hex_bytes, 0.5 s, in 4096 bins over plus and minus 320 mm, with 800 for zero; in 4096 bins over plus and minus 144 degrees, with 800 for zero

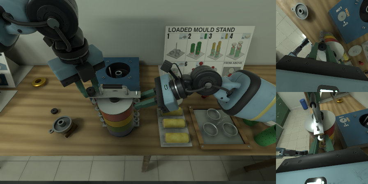R 2 348 248, -86 50 0, 0 -1 100, 21. L -143 286 247, -1 100 2, 75 0 66, 26. Base. Head 0 50. Camera 1320, 0 77 64, 100 0 0

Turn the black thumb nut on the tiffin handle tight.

800800800800800800FFF7FC8008017FF7FFB88FFF800800800800800
